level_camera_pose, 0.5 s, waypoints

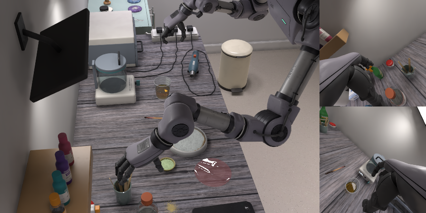R 56 870 1500, 0 100 0, -96 0 -26, 42, tips 15 5 122, 24 82 117, 5 44 74, -11 40 66, -27 37 60. L -60 849 723, 0 100 0, 99 0 10, 96, tips 15 12 123, 26 -105 124, 5 -106 125, -16 -106 122, -40 -102 103. Base. Camera 1154, 0 64 77, 100 1 0
R514717625500600500404500474042t500500500i500500500m500500500r500500500l500500500 L485712431500600500599500510096t500500500i500500500m500500500r500500500l500500500 B500500500

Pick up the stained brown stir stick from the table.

R506731611500600500418500443016t500521487i499487493r500499500
